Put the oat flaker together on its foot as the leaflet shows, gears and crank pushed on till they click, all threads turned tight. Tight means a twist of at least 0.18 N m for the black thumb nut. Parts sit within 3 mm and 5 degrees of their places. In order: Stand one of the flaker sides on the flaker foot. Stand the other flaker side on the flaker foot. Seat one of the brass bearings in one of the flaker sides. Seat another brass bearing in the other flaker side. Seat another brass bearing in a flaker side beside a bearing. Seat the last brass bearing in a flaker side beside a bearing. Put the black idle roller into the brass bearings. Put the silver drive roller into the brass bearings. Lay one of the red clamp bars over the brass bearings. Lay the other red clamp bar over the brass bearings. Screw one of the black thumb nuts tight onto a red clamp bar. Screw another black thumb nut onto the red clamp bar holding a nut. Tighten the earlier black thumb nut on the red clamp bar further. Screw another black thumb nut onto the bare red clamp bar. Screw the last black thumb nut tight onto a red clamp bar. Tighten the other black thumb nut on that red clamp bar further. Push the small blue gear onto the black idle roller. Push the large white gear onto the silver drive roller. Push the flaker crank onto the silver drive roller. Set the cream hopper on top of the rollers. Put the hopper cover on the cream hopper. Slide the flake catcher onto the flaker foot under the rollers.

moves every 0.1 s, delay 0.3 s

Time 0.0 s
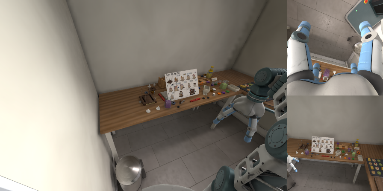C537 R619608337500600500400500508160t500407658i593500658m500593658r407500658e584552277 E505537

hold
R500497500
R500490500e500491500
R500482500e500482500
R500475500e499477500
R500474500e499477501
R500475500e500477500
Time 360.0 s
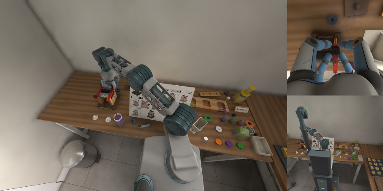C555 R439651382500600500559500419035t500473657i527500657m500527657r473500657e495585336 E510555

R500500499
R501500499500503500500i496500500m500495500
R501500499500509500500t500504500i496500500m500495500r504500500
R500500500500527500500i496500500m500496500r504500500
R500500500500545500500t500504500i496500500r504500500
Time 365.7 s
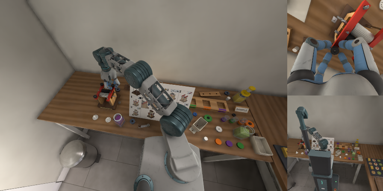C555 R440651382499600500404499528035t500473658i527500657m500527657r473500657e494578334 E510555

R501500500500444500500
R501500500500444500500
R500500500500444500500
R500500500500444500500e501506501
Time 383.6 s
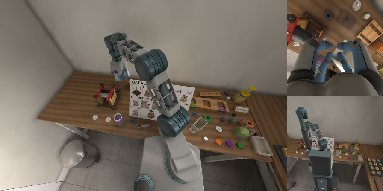C555 R462633385498600500596502473027t500476657i522500656m500522656r478500656e506562329 E510555

R553484506499484500500
R554488501499484501500
R555492496500484501500
R556496492500484501500
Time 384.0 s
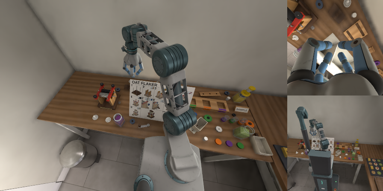C555 R485624388497600498600503497030t500476657i524500657m500525657r475500657e522556328 E510555

R555499490500484501500
R556500490500484501500
R556500490500484501500e536495485
R556500489500484501500
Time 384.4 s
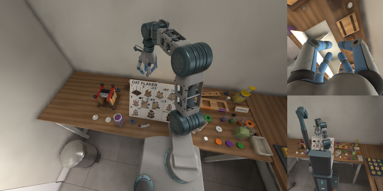C555 R508622386496600498598505521030t500476657i524500657m500525657r475500657e538551323 E510555

R556500489500484501500
R555500489499484501500
R555500490499483501500
R556500490500484502500
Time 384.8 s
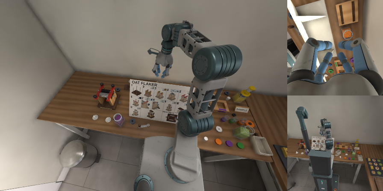C555 R532622382494600497590506543030t500476657i524500657m500525657r475500657e553549316 E510555

R556500489500484502500
R556501489500484501500
R554505489500484501500
R553509487500484501500
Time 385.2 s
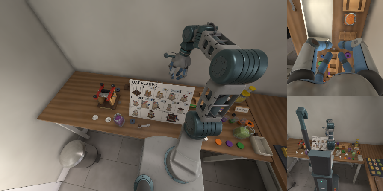C555 R556622377492600496577508564030t500476657i524500657m500525657r475500657e565548310 E510555

R551515485501484501500
R549520484501484501500
R549522483501484502500e526504491
R549523483502484502500e527505492
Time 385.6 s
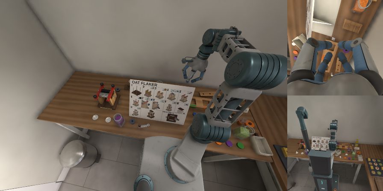C555 R579625372491599494559510580030t500476657i524500657m500525657r475500657e575548306 E510555

R549523482502484502500e525505494
R548523482501484501500e524506496
R548523483501484501500
R548524483501483501500
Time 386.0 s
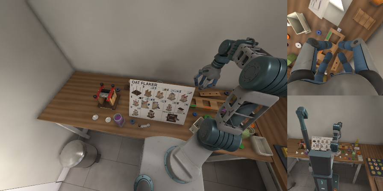C555 R600634365489599495538509592030t500476657i524500657m500525657r475500657e586550303 E510555

R549523483502483502500
R548523483502484502500
R549523483502484501500
R548524483501484501500
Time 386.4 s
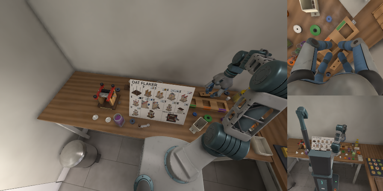C555 R620645357488599493515509599030t500476657i524500657m500525657r475500657e597553302 E510555

R548524483501484501500
R548524482502484501500
R548523482502484501500
R548523483501484501500
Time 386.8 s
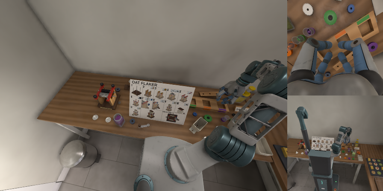C555 R641655350487599492491507599030t500476657i524500657m500525657r475500657e609559302 E510555

R548524484501484501500
R547524484501484501500
R540525485502487501500
R530526489501490501500
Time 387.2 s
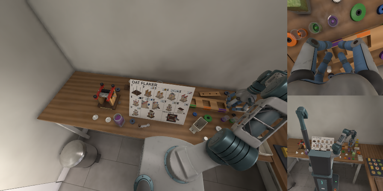C555 R662665342486599491467504594030t500476657i524500657m500525657r475500657e622570303 E510555

R518522495501493500500
R507516499
R502508500
hold
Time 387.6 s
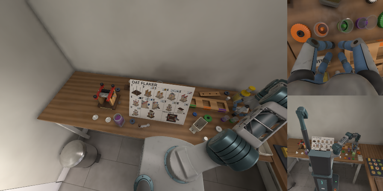C555 R677676337484598490451501587030t500476657i524500657m500525657r475500657e633584303 E510555

R500500501
hold
hold
hold
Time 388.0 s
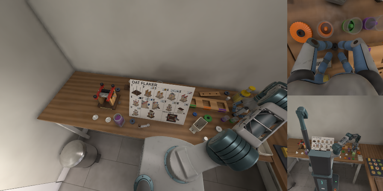C555 R679679336485598490450501587030t500476657i524500657m500525657r475500657e635587303 E510555

hold
R499499501
hold
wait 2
R500504500
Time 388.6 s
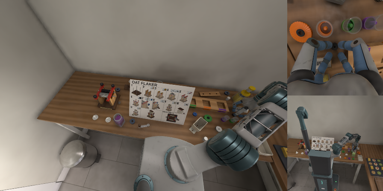C555 R678679337486598490450501587030t500476657i524500657m500525657r475500657e634587303 E510555

R499508500
R499512500
R499514500
R500513500
R500509499e502506499
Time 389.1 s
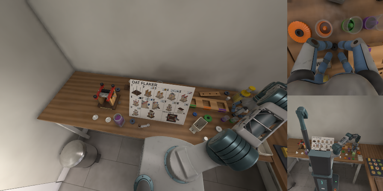C555 R678680337485598490450501587030t500476657i524500657m500525657r475500657e635587303 E510555

Re502504498
hold
hold
Rr498500501
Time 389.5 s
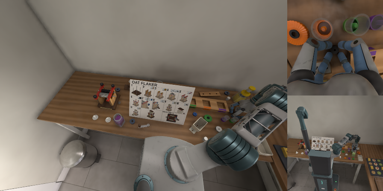C555 R678685337486598490450501587030t500476657i524500657m500525657r476500657e635590304 E510555

Rt500504500i496500500m500495500r503500501
hold
R499502500t500504500i495500500r504500500
Rt500499500i499500500m500499500r501500500
Rt500504497i492500496m500492496r507500496
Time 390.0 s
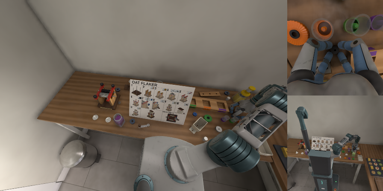C555 R678685337486599491450501587027t500477657i523500657m500523657r478500657e636590303 E510555

Rt500510495i484500492m500484492r515500492
Rt500513494i480500489m500480489r519500490
Rt500511495
hold
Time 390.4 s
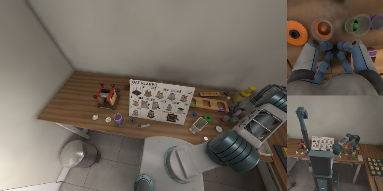C555 R678686337486599491450501587021t500480656i520500657m500520657r480500656e635590304 E510555

Rt500506497i488500494m500488494r512500494
hold
R500500500
R500496500
R500490500500499500500
R500479500500497500500
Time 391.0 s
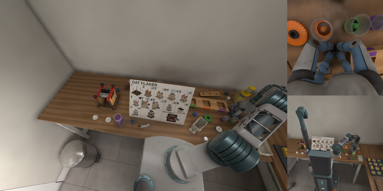C555 R678686337485598490450501587020t500480656i519500656m500519656r481500656e636591304 E510555

R500468500501494500500
R500457500502490500500
R499450499502486500500
R499446500503484500500t500507497i487500494m500487494r513500494
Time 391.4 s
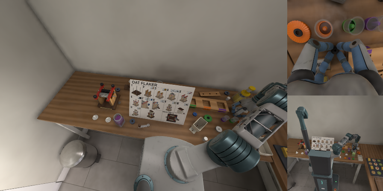C555 R678679337486599490447501585020t500480656i519500656m500519656r481500656e635588303 E510555

R499445500503483500500t500509496i485500492m500485492r515500492
R495450499503483500500t500510495i483500491m500483491r517500491
R487458497503483500500t500511495i482500490m500482490r518500490e488480485
R473471494502483500500
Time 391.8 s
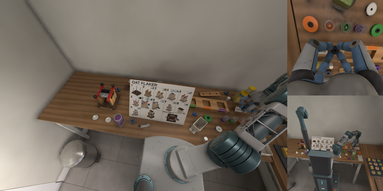C555 R678658337488599492431498572020t500481656i519500656m500519656r481500656e631578299 E510555

R460484491502483500500t500510495
R451494490502483500500t500508497i485500493m500485493r515500493
R447498488502483500500t500509496i483500492m500483491r517500492
R445499487502483500500t500510495i482500491m500482490r518500491
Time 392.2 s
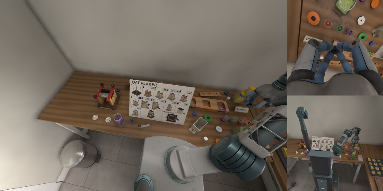C555 R670642335491599493415496552019t500481656i519500656m500519656r481500656e624568293 E510555

R445500488502483500500
R445500489502483500500
R446500488502483500500
R445500489502484500500
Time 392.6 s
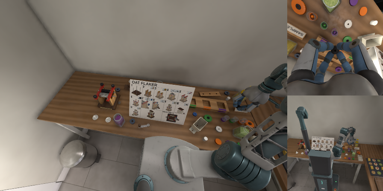C555 R647641330494600494404496529019t500481656i519500656m500519656r481500656e610556282 E510555

R445500491502483500500
R445499495501483500500
R445499500501483500500
R445500505501483500500
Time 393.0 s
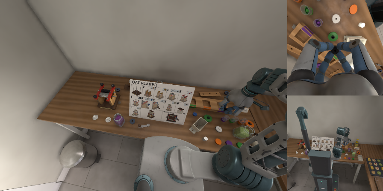C555 R624642325497600497400497504019t500481656i519500656m500519656r481500656e597549270 E510555

R445500509500483499500
R444500510500483499500
R444500509500483499500t500508496i485500492m500485492r515500492
R445500508501483499500t500509496i483500491m500483491r517500491
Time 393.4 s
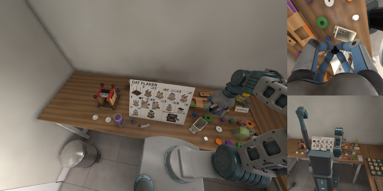C555 R601642325499600498402498479019t500481656i519500656m500519656r481500656e589546263 E510555

R445499509501483499500t500510495i482500490m500482490r518500490
R445499510500483499500t500506497i488500494m500488494r512500494
R444500510500483500500
R444500509501483500500
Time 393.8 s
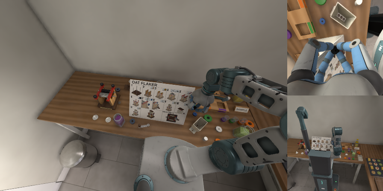C555 R577642329502600499411502455019t500481656i519500656m500519656r481500656e586545265 E510555

R445500508501483499500e483503523
R445500508501482499500e479504524
R445500508501482499500t500507497i487500493r513500493
R445500510501483499500i488500494r512500494
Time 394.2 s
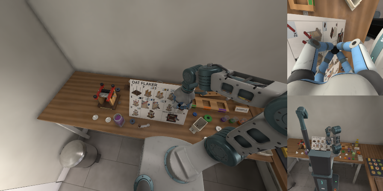C555 R553641333504600500425503434020t500480656i519500656m500519656r481500656e582545274 E510555

R444500509500483499500
R445500509500483499500
R445500509500483498500
R445500509500483498500i487500493r513500493
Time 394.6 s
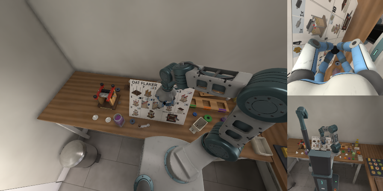C555 R530641337507600502445506417020t500481656i520500656m500519656r481500656e572547285 E510555

R445500508499483498500i488500494r512500494
R445500508499483498500
R445500509500483498500e455515519
R444500509500483498500i487500494m500487494r513500494
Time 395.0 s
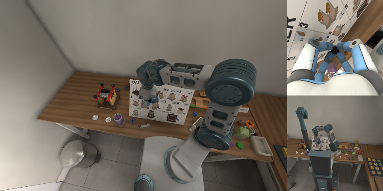C555 R506641340509600503468506405020t500481656i519500656m500519656r481500656e556550297 E510555

R445500508499483498500t500508496i485500492m500485492r515500492
R445500509499483498500t500510496i483500491m500483491r517500491
R445501509500483497500t500510495i482500490m500482490r518500490
R445500508500483498500
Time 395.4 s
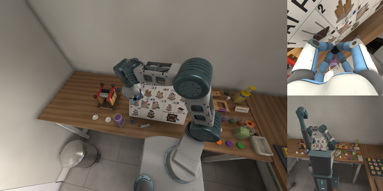C555 R482641344512599504493505400020t500481656i519500656m500519656r481500656e536555306 E510555

R444500508500483498500i482500491
R445500509500483498500
R447501508500484498500
R455505506501486498500
